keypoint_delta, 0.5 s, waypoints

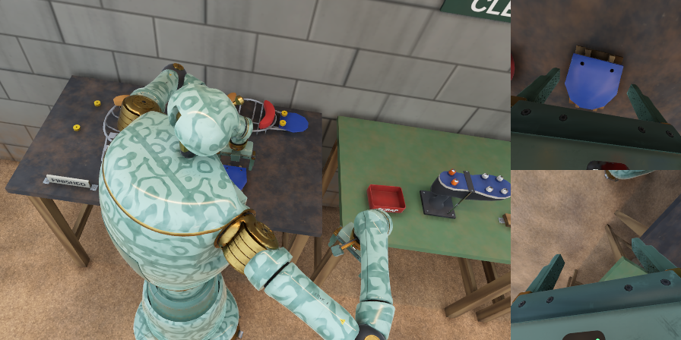R 380 1012 437, -1 100 0, -65 -1 76, 110. L 46 1150 854, -1 100 0, 100 1 -9, 110. Base. Camera 1218, 9 81 58, 99 -11 0

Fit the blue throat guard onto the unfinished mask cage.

R500500500 L500541500499501499499500501 B500500500
